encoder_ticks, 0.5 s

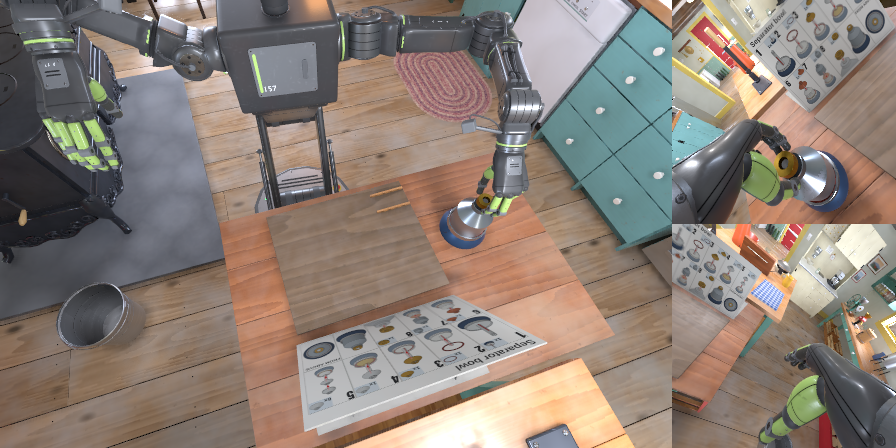R joints 8 121 30 111 -66 79 -146, 368 -325 383, 0 0 -100, 100 0 0, 96, tips 15 -12 123, 21 106 124, 4 106 125, -13 107 122, -28 104 102. L joints 106 78 -98 97 86 -61 15, 508 425 160, 0 -1 -100, -99 10 -1, 41, tips 17 -18 124, 24 -74 125, 6 -74 125, -10 -42 58, -22 -41 53. Torso joints 399. Base. Camera 825 -18 827, -43 10 -90, 19 98 1
2135,3421,2395,3310,1300,2943,387,96,15,-12,123,21,106,124,4,106,125,-13,107,122,-28,104,102,3254,2936,931,3147,3025,1360,2215,41,17,-18,124,24,-74,125,6,-74,125,-10,-42,58,-22,-41,53,399,0,0,2048

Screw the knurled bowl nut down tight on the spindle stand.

2135,3420,2394,3311,1298,2942,388,96,15,-12,123,21,106,124,4,106,125,-13,107,122,-28,104,102,3279,2806,882,3203,2745,1032,3017,43,15,-18,124,24,-75,125,6,-75,125,-10,-41,64,-22,-40,58,399,0,0,2048
